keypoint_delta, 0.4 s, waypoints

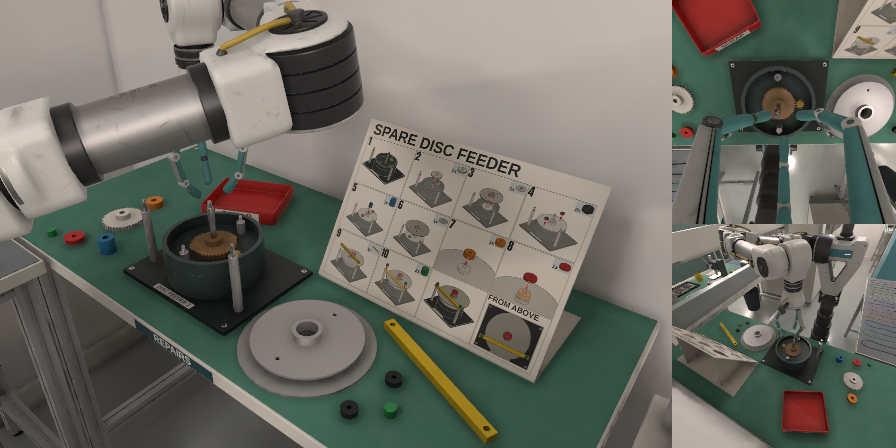R -209 436 861, 0 100 0, 35 -1 -94, 43, tips 0 -29 200, 24 14 199, -24 14 200. Base. Camera 627, 0 51 86, 100 0 0

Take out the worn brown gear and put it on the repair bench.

R492605509499499506501500497t500502500i500500500m501499500 B500500500
